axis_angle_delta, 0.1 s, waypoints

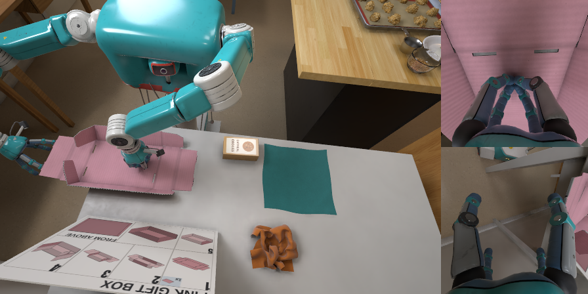R 473 -386 734, -3 61 -79, 68 59 43, 126, tips 0 -73 123, 73 0 123, 0 73 123, -73 0 123. L 456 -15 775, 1 0 -100, 71 71 1, 3, tips 0 8 123, 8 0 123, 0 -8 123, -9 0 123. Base. Camera 726 267 1488, -47 -1 -88, -12 99 5

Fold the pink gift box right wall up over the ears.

right position: 0.0 0.0 1.5; rotation: -0.99 -0.13 0.05 0.5; thumb: 0.0 0.0 0.1; index: 0.0 0.0 0.0; middle: 0.0 -0.1 0.0; ring: 0.1 0.0 0.0
left position: 0.0 0.2 -1.6; rotation: 0.63 0.77 -0.06 0.8; gripper: 0.6; thumb: 0.0 0.0 0.1; index: 0.0 0.0 0.1; middle: 0.0 -0.4 0.2; ring: 0.2 0.0 0.0
base: 0.0 0.0 0.0
